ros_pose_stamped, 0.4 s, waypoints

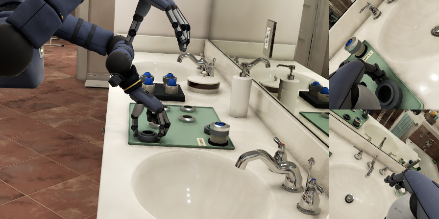R 391 -420 335, 0 0 -100, 98 -20 0, 96, tips 15 -12 123, 21 106 124, 4 106 125, -13 107 122, -28 104 102. L 437 -153 22, -1 0 -100, -93 36 1, 51, tips 15 -13 124, 24 -79 125, 7 -79 125, -10 -40 64, -21 -40 58. Base. Camera 202 -1426 497, 21 93 -29, 98 -19 8
right_pose: {position: {x: 0.3907, y: -0.4198, z: 0.3351}, orientation: {x: -0.774, y: -0.634, z: 0.001, w: 0.002}}
right_gripper: {position: 0.0960}
right_thumb: {thumb_x: 0.0150, thumb_y: -0.0120, thumb_z: 0.1231}
right_index: {index_x: 0.0211, index_y: 0.1056, index_z: 0.1242}
right_middle: {middle_x: 0.0040, middle_y: 0.1063, middle_z: 0.1253}
right_ring: {ring_x: -0.0125, ring_y: 0.1067, ring_z: 0.1216}
right_little: {little_x: -0.0281, little_y: 0.1044, little_z: 0.1022}
left_pose: {position: {x: 0.4374, y: -0.1527, z: 0.0223}, orientation: {x: 0.567, y: -0.824, z: -0.002, w: 0.002}}
left_gripper: {position: 0.0512}
left_thumb: {thumb_x: 0.0151, thumb_y: -0.0126, thumb_z: 0.1244}
left_index: {index_x: 0.0235, index_y: -0.0787, index_z: 0.1252}
left_middle: {middle_x: 0.0066, middle_y: -0.0789, middle_z: 0.1246}
left_ring: {ring_x: -0.0099, ring_y: -0.0404, ring_z: 0.0642}
left_little: {little_x: -0.0210, little_y: -0.0395, little_z: 0.0583}
base: {forward: 0.0000, left: 0.0000, turn_left: 0.000}

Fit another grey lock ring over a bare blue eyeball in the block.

right_pose: {position: {x: 0.3910, y: -0.4191, z: 0.3352}, orientation: {x: -0.772, y: -0.636, z: 0.002, w: 0.001}}
left_pose: {position: {x: 0.4432, y: -0.1232, z: 0.0523}, orientation: {x: 0.611, y: -0.791, z: -0.001, w: 0.000}}
left_gripper: {position: 0.0362}
left_thumb: {thumb_x: 0.0161, thumb_y: -0.0306, thumb_z: 0.1224}
left_index: {index_x: 0.0225, index_y: -0.0677, index_z: 0.1242}
left_middle: {middle_x: 0.0056, middle_y: -0.0689, middle_z: 0.1239}
left_ring: {ring_x: -0.0098, ring_y: -0.0399, ring_z: 0.0597}
left_little: {little_x: -0.0200, little_y: -0.0395, little_z: 0.0553}
base: {forward: -0.0001, left: 0.0000, turn_left: 0.000}
